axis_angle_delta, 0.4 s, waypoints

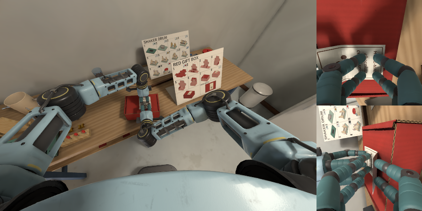R 473 35 114, 93 3 -37, -37 -1 -93, 18, tips 18 -17 131, 19 16 130, -19 16 131, -19 -18 132. L 547 45 100, 6 0 -100, 100 3 6, 12, tips 19 14 131, 19 -14 131, -19 -14 131, -19 14 131. Base. Head -5 56. Camera 123 -6 651, 56 -5 -83, -9 -100 0

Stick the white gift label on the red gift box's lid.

right position: -1.6 0.0 -0.1; rotation: -0.01 0.60 -0.80 0.1; gripper: 2.0; thumb: 0.0 0.1 0.0; index: 0.0 0.4 0.2; middle: 0.0 -0.1 0.0; ring: 0.0 0.1 -0.1
left position: -0.2 0.0 -1.0; rotation: 0.85 -0.13 -0.51 0.1; gripper: 2.5; thumb: 0.0 0.0 0.0; index: 0.0 -1.4 0.4; middle: 0.0 -1.4 0.4; ring: 0.0 0.0 0.0
base: 0.0 0.0 0.0
